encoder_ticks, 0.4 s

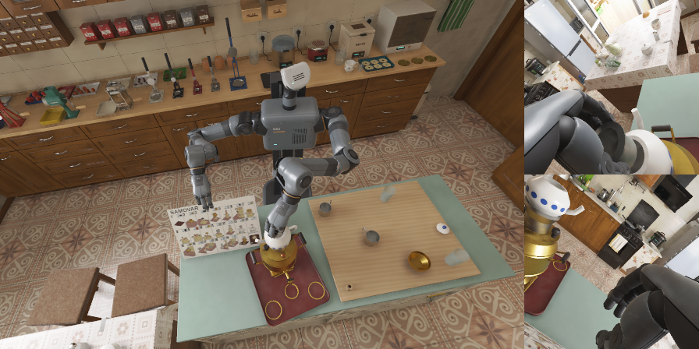R joints -4 73 28 130 73 -75 22, 504 -372 343, 18 3 -98, 97 17 18, 28, tips 17 25 123, 26 69 125, 6 69 124, -13 40 66. L joints 89 22 -40 71 62 -87 23, 663 -79 433, 0 0 -100, -81 59 0, 40, tips 17 -17 123, 26 -73 125, 6 -73 125, -13 -42 56. Torso joints 612. Base. Camera 1034 -65 1238, -60 -7 -80, -1 100 -8
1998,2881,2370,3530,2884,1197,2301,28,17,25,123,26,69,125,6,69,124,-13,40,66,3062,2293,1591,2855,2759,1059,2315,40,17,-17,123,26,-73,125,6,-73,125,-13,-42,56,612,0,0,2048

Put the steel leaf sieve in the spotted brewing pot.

1998,2881,2370,3530,2884,1197,2301,28,17,25,123,26,69,124,6,69,124,-13,40,66,3057,2295,1588,2863,2753,1062,2318,25,18,-29,122,25,-66,123,6,-65,122,-14,-43,56,612,0,0,2048
